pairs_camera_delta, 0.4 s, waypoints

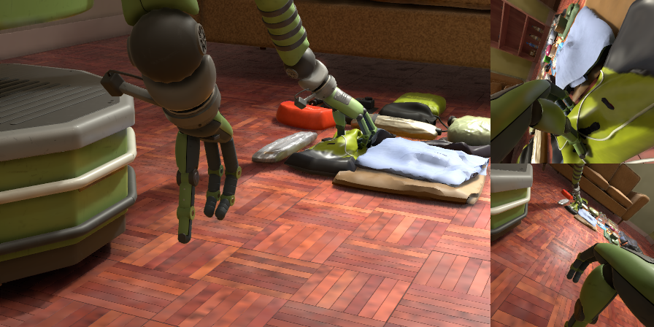R -53 64 1012, -2 96 29, 44 -25 86, 82, tips 2 -26 140, 23 72 144, 6 72 143. L 263 -57 2047, 18 70 69, -92 -13 38, 46, tips 13 -3 145, 24 -66 144, 6 -64 144. Camera 552, 3 -96 -29

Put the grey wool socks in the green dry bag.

R: position x=+0 y=+0 z=+0 thumb thumb_x=+0 thumb_y=+0 thumb_z=-1 index index_x=+0 index_y=+0 index_z=+0 middle middle_x=+0 middle_y=+0 middle_z=+0 | L: position x=-24 y=+8 z=-6 rotation rx=-1.2 ry=-0.2 rz=+1.0 grip=-15 thumb thumb_x=+2 thumb_y=-5 thumb_z=+0 index index_x=+0 index_y=+4 index_z=-1 middle middle_x=+0 middle_y=+3 middle_z=-1
